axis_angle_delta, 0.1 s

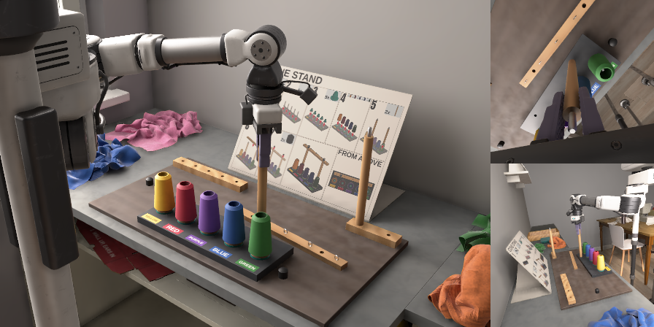R 654 -51 219, 0 0 -100, -68 -73 0, 18. Base. Camera -161 -653 687, 71 56 -43, 63 -78 1

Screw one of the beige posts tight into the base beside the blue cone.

position: -0.1 0.0 -0.6; rotation: 0.00 0.00 -1.00 7.5; gripper: 1.2
